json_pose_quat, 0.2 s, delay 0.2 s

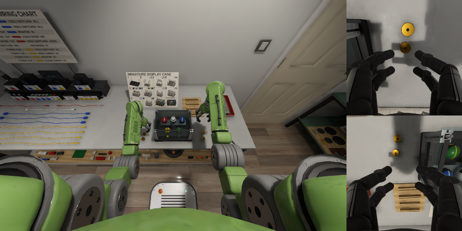R 528 -204 182, 0 1 -100, 0 100 1, 44, tips 18 -30 147, 18 30 147, -18 29 146, -18 -30 146. L 514 219 57, 0 0 -100, 1 100 0, 37, tips 19 27 146, 18 -26 146, -18 -27 146, -18 27 147. Base. Head 0 55. Camera 105 0 820, 57 0 -82, 0 -100 0
{"right": {"position": [0.528, -0.204, 0.182], "rotation": [0.001, -0.001, 1.000, 0.004], "gripper": 0.044, "thumb": [0.018, -0.030, 0.147], "index": [0.018, 0.030, 0.147], "middle": [-0.018, 0.029, 0.146], "ring": [-0.018, -0.030, 0.146]}, "left": {"position": [0.514, 0.219, 0.057], "rotation": [0.000, -0.003, -1.000, 0.000], "gripper": 0.037, "thumb": [0.019, 0.027, 0.146], "index": [0.018, -0.026, 0.146], "middle": [-0.018, -0.027, 0.146], "ring": [-0.018, 0.027, 0.147]}, "base": [0.000, 0.000, 0.000], "head": [-0.001, 0.960]}

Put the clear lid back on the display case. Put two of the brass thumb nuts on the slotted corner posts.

{"right": {"position": [0.525, -0.236, 0.079], "rotation": [0.001, 0.000, 1.000, 0.000], "gripper": 0.045, "thumb": [0.018, -0.029, 0.146], "middle": [-0.018, 0.030, 0.146], "ring": [-0.018, -0.030, 0.147]}, "left": {"position": [0.514, 0.218, 0.057], "thumb": [0.019, 0.026, 0.146]}, "head": [-0.003, 0.960]}
